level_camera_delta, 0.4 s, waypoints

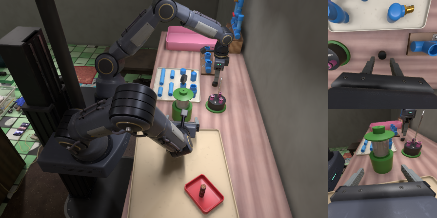R 78 704 689, 10 37 92, 99 0 -11, 110. L 278 709 1007, 0 100 0, 21 0 98, 44. Base. Camera 1587, 0 68 73, 100 0 0

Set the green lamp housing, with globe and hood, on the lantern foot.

R507525582 L499541500500500500500 B500500500
